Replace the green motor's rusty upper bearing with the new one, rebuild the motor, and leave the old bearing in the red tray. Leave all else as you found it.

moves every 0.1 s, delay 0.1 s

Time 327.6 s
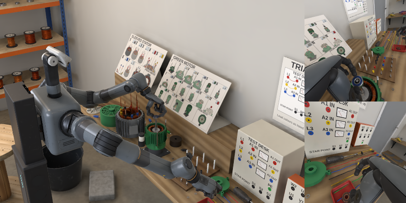C529 R560797574512594532593500464021t517520608i526572609m506543575r487540567e455709545 L503769691499594465400500503014t517475608i526434610m506455563r486457556e406769740

L500515500
L499515500
L499515500
L500515500
L500515500
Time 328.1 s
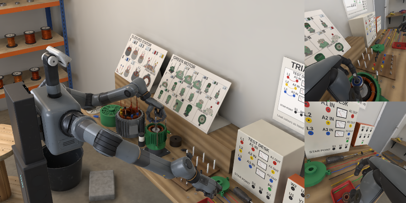C529 R560797574512594532593500464021t517520608i526572609m506543575r487540567e455709545 L502776691499594465400500503014t517475608i526434610m506455563r486457556e403772739

L500515500
L500512500
L499509500
L499506500
L500505500
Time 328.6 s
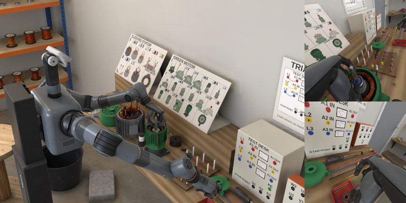C529 R560797574512594532593500464021t517520608i526572609m506543575r487540567e455709545 L502783691499594465400500503014t517475608i526434610m506455563r486457556e401775738

hold
L499503500
hold
L500503501
hold
Rt500499503i500503505m500500504
Rt499490512i501514514m500506523
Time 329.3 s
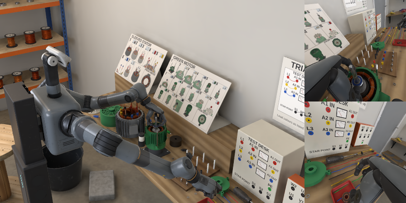C529 R560797574512594532593500464021t517520608i526572609m506543575r487540567e455709545 L503783691499594465400500503014t517475608i526434609m506455563r486457556e401775738

Rt499477515i502526515m500529543
Rt500472510i502529508m500552543
Rt501477502m500556526
Rm500535507
Rt500494499m500518500
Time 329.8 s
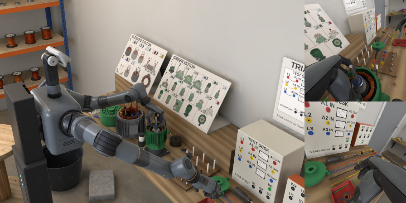C529 R560797574512594532593500464093t517491622i529606624m506596625r487540567e455709545 L503783691499594465400500503014t517475608i526434609m506455563r486457556e401775738

hold
hold
hold
hold
Rt500505501i499495501m500494500 Lt501494498i499507497
Rt500511502i499489501m500488500 Lt500500499i500501500
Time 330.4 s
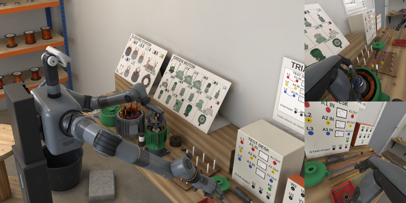C529 R560797574512594532593500464096t517488622i529605624m506606624r487540567e455709545 L503783691499594465400500503014t517475608i526434609m506455563r486457556e401775738

Rt500512502i499489501m500487501 Lt500501500i500499500
Rt500514501i499488500m500488500 Lt500502500i500498500
Rt500512500i499489500m500488500 Lt500503500i500497500
Rt500510500i499489500m500488500 Lt500504500i500497500
Rt500510500i499491500m500494500 Lt500508501i501490500m500501504r500501504
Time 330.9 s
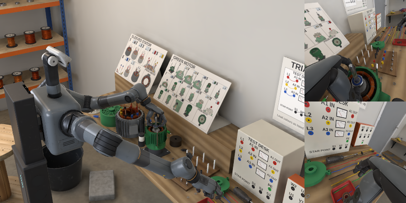C529 R560797574512594532593500464062t517507624i527585625m506585625r487540567e455709545 L503784692499594465400500503019t517478608i526431609m506455563r486457556e401775738

Rt500505500i500498500r500500499 Lt500506500m500502507r500501505
Rt500500499i500499500m500498500r500499500 Lm500502508r500501505
Rt500502500i500498500m500496500r500499500 Li500498500m500500506r500501505
Rt500505500i500495500r500500499 Lm500499505r500501505
Rt500502500i500498500m500498500r500501500 Lr500501504
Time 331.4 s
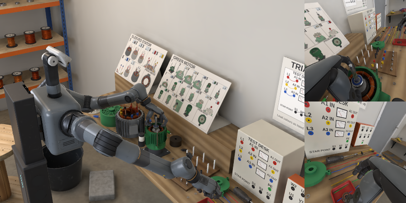C529 R560797574512594532593500464053t517512624i527581625m506581625r487540567e455709545 L502784692499594465400500503028t517484608i527422609m506457572r487459563e401775738

Rt500505500i500498500m500497500
Rt500499500i500501500m500500499r500500501 Lm500500501r500500501
R503501506498496500500m500501500 L500497500
R508503515496489499500 L500492500
R512505522495484499500t500499500 L500488500
R513505525494483499500 L500487500
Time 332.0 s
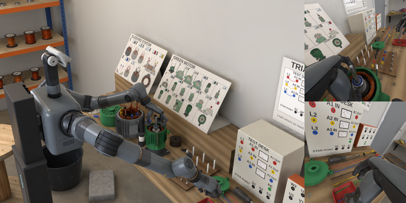C529 R562798578509595530597498475049t517514624i527579625m506580625r487540567e459711547 L502781692499594465400500503029t517484608i527422609m506456575r487460566e401774739

R513505525494483499500 L500487500
R513505524494483499500 L500487500
R513505523494483499500 L500487500
R513505524494483499500 L500487500
R513505524494483499500e519504518 L500487500
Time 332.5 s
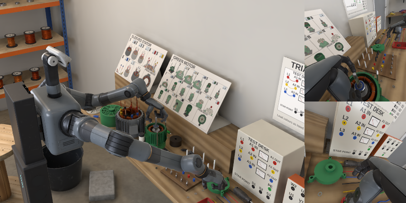C529 R568800590503598522600496503049t517514624i527579625m506580625r487540567e466715552 L503775692499594466400500503029t517484608i527422609m506456575r487460566e403772739

R513505524494483498500 L500486500
R513504524493483498500 L499486500
R512505524493483499500 L499487500
R512505524494482499500 L499485501
R512506524494482499500 L498482504501499500500
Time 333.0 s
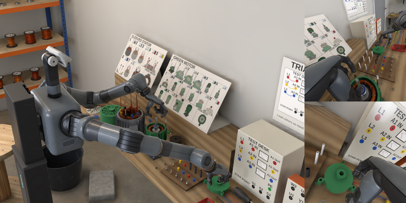C529 R576804604500600510593496537049t517514624i527579625m506580625r487540567e478720564 L502767692499594465400500503029t517484608i527422609m506456575r487460566e406768740

R512506524494483499500 L491484514502496501500
R512506524494483499500 L480489529504493501500e486496518
R509503519495487499500 L473493540505490502500
R503501510 L471494543505489502500
R500499502499498499500 L471493543506489502500
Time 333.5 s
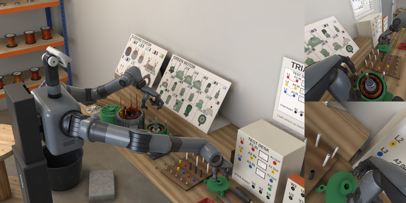C529 R582806615499600500579500562049t517514624i527580625m506580625r487540567e485727574 L494761705501596471400498491029t517484608i527422609m506456575r487460566e399767748

L471494542506489502500
L471494542506489503500
L472494543506489503500
L471494544506488502500
L471494543506489502500
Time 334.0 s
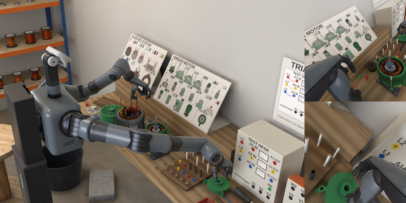C529 R582806615500600500578500562049t517514624i527579625m506580625r487540567e484727574 L478758728503598482405497470029t517484608i527422609m506456575r487460566e385766756

L471494542506489503500
L472494542505489503500e471488515
L473494543505488502500e466482517
L472494543506489502500e467483514
L472494542506489502500e465479513
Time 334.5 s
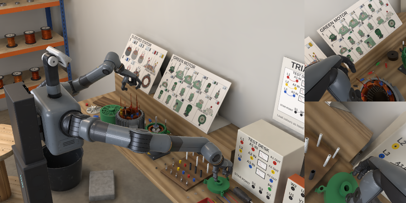C529 R582806615500600500578500562049t517514624i527579625m506580625r487540567e484727574 L463754752502600492414498450029t517484608i527422609m506456575r487460566e368760764

L472494542506489502500e466480510
L478495532505491502500
L489498516
hold
hold
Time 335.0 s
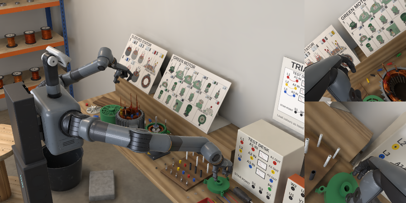C529 R581806615500600500578500562049t517514624i527579625m506580625r487540567e484727574 L452752768500600500421500438029t517484608i527422609m506456575r487460566e358754767

hold
hold
hold
hold
R500499500
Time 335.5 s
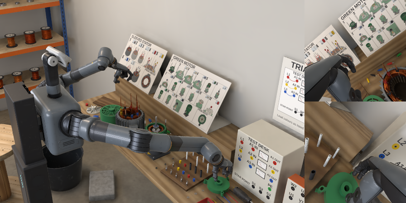C529 R581806615500600500578500562049t517514624i527579625m506580625r487540567e484727574 L453752767500600500421500438029t517484608i527422609m506456575r487460566e358754767

hold
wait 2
R498508501
R497515502
R497516502
R499512500
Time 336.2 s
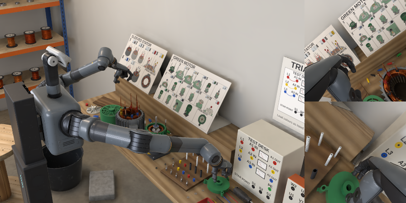C529 R581810615500600500578500562049t517514624i527580625m506580625r487540567e485729574 L453752767500600500421500438029t517484608i527422609m506456575r487460566e358754767

R500510499
R500509500
R499506500
hold
hold
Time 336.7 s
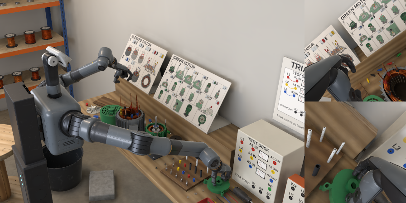C529 R581814615500600500578500562049t517514624i527580625m506580625r487540567e485731575 L452752767500600500421500438029t517484608i527422609m506456575r487460566e358754767

R500501500m500499500
hold
R500502500
R500503500
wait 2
Rt500503500i500497500m500497500
Rt500505500i500495500m500495500
Rm500495500
Rt500505500i500495500m500495500
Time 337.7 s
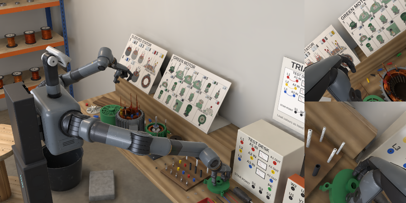C529 R581814615500600500578500562045t517516624i526578625m506576625r487540567e485731575 L452752767500600500421500438029t517484608i527422609m506456575r487460566e358754767

Rt500505500i499495500m500495500
Rt500499500i499495500m500495500
Rt500499500i499494500m500495500
Ri499494500m500495500
Ri499494500m500495500
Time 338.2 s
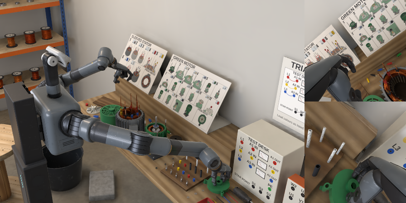C529 R581814616501600500578499562038t517515624i526573625m506568625r487540567e485731575 L452752767500600500421500438029t517484608i527422609m506456575r487460566e358754767

Ri499493500m500495500
R499504499i499492500m500495500
Ri499492500m500500499
Ri499491499
Ri499490499
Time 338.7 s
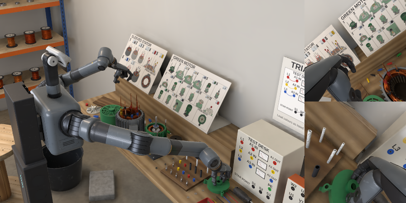C529 R581814616501600501578499562034t516515624i525565626m506565624r487540567e485731575 L452752767500600500421500438029t517484608i527422609m506456575r487460566e358754767

Ri499490499
Rt501518497i499490496m500494498r500500499
Rt503533492i499485494m500488496r500500497
Rt504544486i498479491m500484493
Rt505542486r500500497
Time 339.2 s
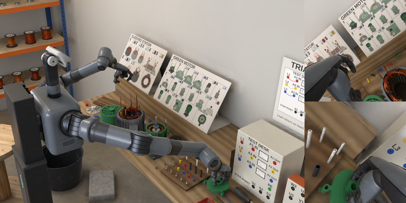C529 R580814616501600500578499562029t516517624i525563625m506563623r487540564e485731575 L452752767500600500421500438029t517484608i527422609m506456575r487460566e358754767

R500501499i498478491m500483493r500500497
R500499499r500500497
R501495500r500500497e501494501
R501491500t505535490i498481493m500486494r500500497
R500492500t504532491i499482494m500487494
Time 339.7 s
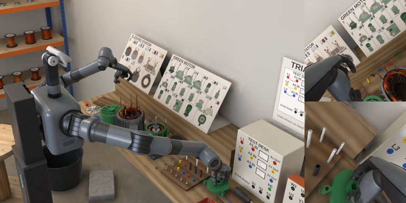C529 R581813615500600500578500562029t516518624i525563625m506563624r487540560e485729575 L453752767500600500421500438029t517484608i527422609m506456575r487460566e358754767

Rt504531492i499483494r500501497
R500497500t505532491i499482493m500486494
Rt505536489i498480492m500485493
Rt505539487i498478491m500483492r500501499
Rt505541486m500482491
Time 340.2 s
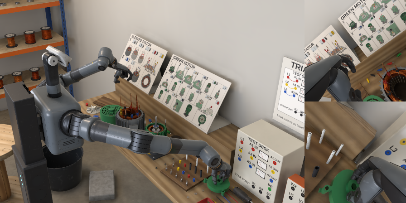C529 R581812615500600500578500562029t516518624i525563625m506563624r487541557e485729575 L453752767500600500421500438029t517484608i527422609m506456575r487460566e358754767

R500495500r500502499
R500489500
R500484500
R499483500
R499484501
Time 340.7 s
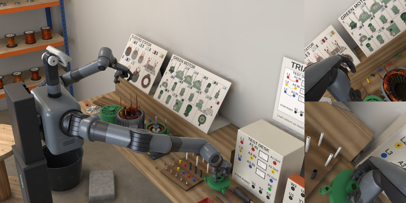C529 R581807615500600500578500562029t515518624i525563625m506563624r486543556e484727574 L453752767500600500421500438029t517484608i527422609m506456575r487460566e358754767

R500484500
R500484500
R500484500
R497480503
R491475508
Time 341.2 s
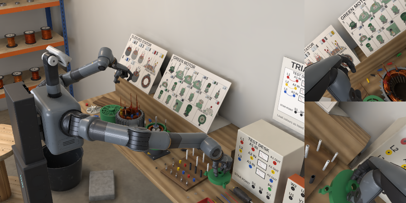C529 R580798616500600500578500562029t515518624i525563625m506563624r486543556e483722571 L453752767500600500421500438029t517484608i527422609m506456575r487460566e358754767

R483471516500501500500
R475469524e488478487
R470469528500501500500t507541486e488479488
R469469530
R469468530500501501500
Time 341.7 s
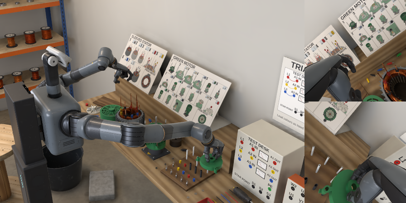C529 R567782628501600500579499561029t516518624i525563625m506563624r486543556e477712564 L453752767500600500421500438029t517484608i527422609m506456575r487460566e358754767

R469469529500501501500
R469469530500501500500
R469469530500501500500
R468469530500501501500
R469469530500501501500
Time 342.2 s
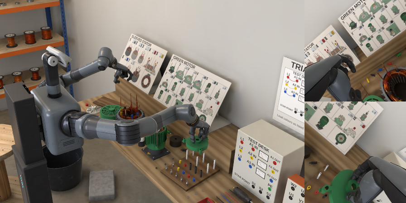C529 R552767643500600500581500559029t517518624i525563625m506563624r486543556e473708561 L453752767500600500421500438029t517484608i527422609m506456575r487460566e358754767

R469469530500501500500
R469469530500501500500
R467473532e503490509
R466479533500501500500e505490512
R464486535e507493514
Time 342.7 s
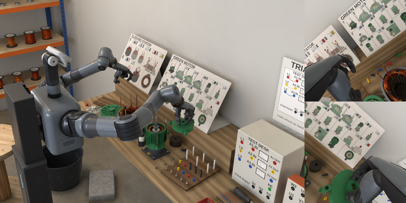C529 R533751661500600500582500557029t517518624i525563625m506563624r486543556e474703565 L453752767500600500421500438029t517484608i527422609m506456575r487460566e358754767

R462494536500501501500e509494517
R462499536500501501500
R462500536
R462499537500501500500
R461499537
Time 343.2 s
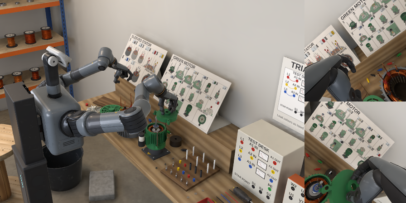C529 R513750681500600500583500556029t517518624i525563625m506563624r486543556e480701576 L453752767500600500421500438029t517484608i527422609m506456575r487460566e358754767

R469503530
R481511517
R492512507
R497507501
hold
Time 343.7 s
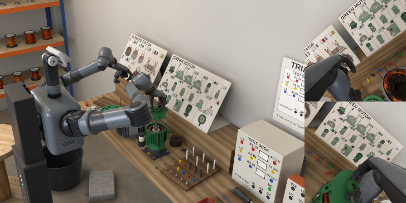C529 R504754690500600500583500555029t517518624i525563625m506563624r486543556e483702584 L453752767500600500421500438029t517484608i527422609m506456575r487460566e358754767

hold
hold
R500504501e500498502
R500510502
R500514502t504541486m500482491
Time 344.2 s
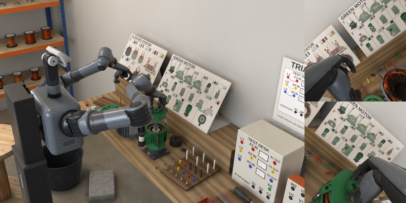C529 R504756690500600500583500555029t517518624i525563625m506563624r486543556e484701585 L453752767500600500421500438029t517484608i527422609m506456575r487460566e358754767

R500516500
R500517500
R500517499
R500515499
R499513500
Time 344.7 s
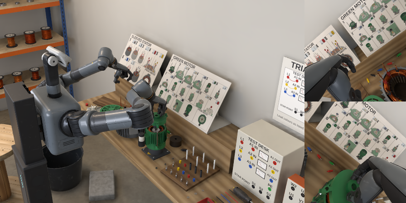C529 R504765690500600500583500555029t516518624i525562625m506563624r486543556e485705586 L453752767500600500421500438029t517484608i527422609m506456575r487460566e358754767

R499509500
R500506500
R500505500
R500504500
R500503500
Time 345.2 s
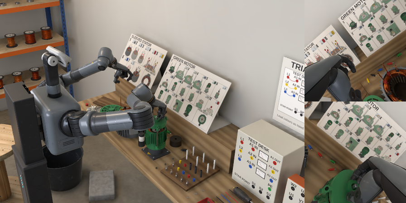C529 R504769691500600500583500555029t516518624i525563625m506563624r486543556e486707586 L453752767500600500421500438029t517484608i527422609m506456575r487460566e358754767

hold
hold
hold
R500502500
R500506499
R500508499
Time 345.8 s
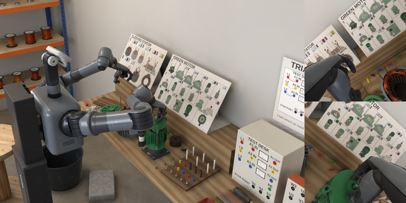C529 R504771691500600500583500555029t516518624i525563625m506563624r486543556e486708586 L452752767500600500421500438029t517484608i527422609m506456575r487460566e358754767

R500508500
R500506500e500500502
R500505500e500499502
R500505500
R500506500
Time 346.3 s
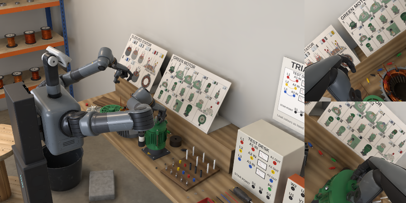C529 R504775691500600500583500555029t516518624i525563625m506563624r486543556e487709587 L452752767500600500421500438029t517484608i527422609m506456575r487460566e358754767

Ri498479492m500481490
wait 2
R500501499t502522496i499489497m500490496
R500499499t500501500i500501500m500500501
Rt500499500m500501500
Rt500499500i500502500m500502500
Rt500499499m500502499
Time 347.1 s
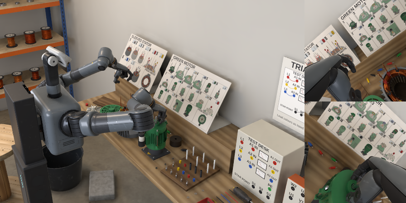C529 R504775690500600500583500555033t516515624i525564626m506565624r486543556e487709587 L453752767500600500421500438029t517484608i527422609m506456575r487460566e358754767

R500499500t500498500i500502500m500502500
R500495500t500496499i501512499m500509500r500498504
R500490500t500495500i502516499m500513501r500499505
R499483500t501498500i501513499r500499505
R499478500t501502500i501505499r500499506
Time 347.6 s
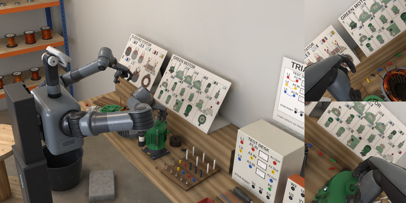C529 R504771691500600500583500556051t516510623i526579625m506577624r487542561e486707586 L453752767500600500421500438029t517484608i527422609m506456575r487460566e358754767

R500473500i500501500
R501473500t500503500m500501500r500499504
R500482500
hold
Rr500500501
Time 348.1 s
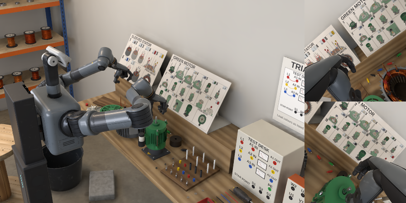C529 R504761690500600500583500555050t517513623i527580625m506579624r487541566e485704585 L452752767500600500421500438029t517484608i527422609m506456575r487460566e358754767

hold
hold
R500500500
hold
R501501500
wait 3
Ri500501500
Rt500494501i501507501m500491497
Rt500485501i502516501m500474481
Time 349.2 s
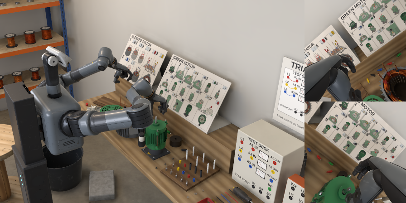C529 R504761691500600500583500555050t517513623i527580625m506579624r487541567e485704585 L452752767500600500421500438029t517484608i527422609m506456575r487460566e358754767

Rt500478499i502521499m500467463
Rt500480498i502518498m500476458
Rm500491474
Rm500497489
Rt500498499m500499494
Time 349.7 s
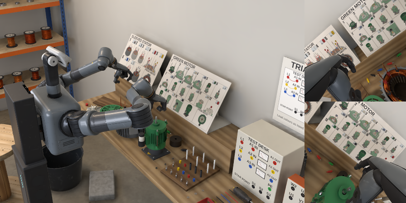C529 R504761691500600500583500555070t517489622i529605624m506545580r487541567e485704585 L452752767500600500421500438029t517484608i527422609m506456575r487460566e358754767

hold
hold
hold
hold
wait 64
R511510484500502500500t500513502i499495501e496501487
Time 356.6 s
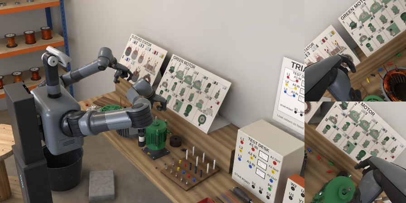C529 R504761691500600500583500555071t517488622i529606624m506544575r487541567e485704585 L452752767500600500421500438029t517484608i527422609m506456575r487460566e358754767

R522520468500504500500t500517500i499489501e492505474
R526524460500505500500t500518495i499489501
R526524460500505500500t501514489i499488497
R526524462500505500500t500512486i499488491
R526525462500505500500t500511490i499487486
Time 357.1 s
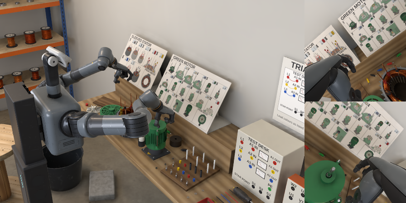C529 R517773671500600500588500548037t517512613i527587622m506544575r487541567e480708571 L453752767500600500421500438029t517484608i527422609m506456575r487460566e358754767

R526524462500505500500t500511494i499489487
R526524461500505500500t500510498i499490492
R526524461500505500500t500511499i499490497
R526524462500505500500i499489500e490502486
R526524463500505499500t500498500i500499500e492501490
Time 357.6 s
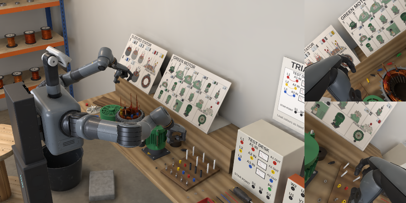C529 R531786651499600500592500540013t517527607i526569609m506544575r487541567e474711561 L453752767500600500421500438029t517484608i527422609m506456575r487460566e358754767

R526524462500505499500t501504498i500494497m500500498r500500498
R526525461500505500500t500496500i499496500m500501500r500499500
R526524462500505500500t500501500m500500501
R526524462500505500500t500500501i500500501m500500501r500500501
R525524462500505500500t501509498i500493497m500500498r500501499
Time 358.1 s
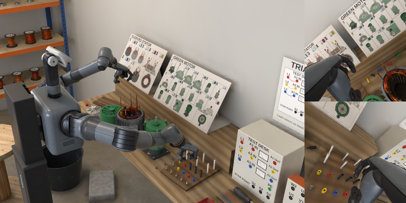C529 R545799630500600500595500532010t517527607i526564609m506544575r487540566e471714557 L453752767500600500421500438029t517484608i527422609m506456575r487460566e358754767

R526524462500505500500t500500501i500499500m500500499r500501500
R526524462500505499500t500501499i500497499
R525524462500505499500t499498501i500503502m500500501
R524524463500505500500i500502501m500500501
R517523475500503500500
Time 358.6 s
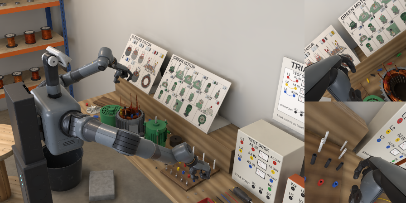C529 R559813609500600500597500523007t517530607i525563609m506544574r487541566e473719558 L453752767500600500421500438029t517484608i527422609m506456575r487460566e358754767

R509520488r500499500e507507507
R503512496500501499500
hold
R499500500
hold
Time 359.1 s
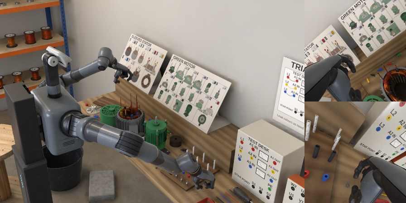C529 R561818606500600500598500521008t517529608i525563609m506544575r487540566e475721559 L452752767500600500421500438029t517484608i527422609m506456575r487460566e358755767

R500501501
R500506503
R500512504
R499513503
R499510501
